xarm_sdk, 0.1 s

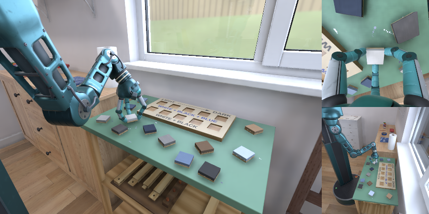R 283 328 783, 0 0 -100, -95 32 0, 47, tips 0 -33 152, 28 16 152, -25 15 151. Base. Camera 275 -314 1107, 19 89 -41, 98 -22 -1
arm.set_servo_cartesian([282.9, 328.3, 783.2, -179.9, -0.2, -108.9])
arm.set_gripper_position(270)
arm.move_thumb(0.0, -33.2, 151.8)
arm.move_index(28.3, 16.4, 152.0)
arm.move_middle(-25.4, 14.7, 151.3)
base.move(0.0, 0.0, 0.0)

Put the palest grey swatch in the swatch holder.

arm.set_servo_cartesian([286.8, 330.1, 800.5, -179.9, -0.2, -107.9])
arm.set_gripper_position(184)
arm.move_thumb(0.0, -29.3, 150.8)
arm.move_index(23.4, 13.6, 150.7)
arm.move_middle(-23.1, 13.4, 150.7)
base.move(-0.2, 0.0, 0.0)
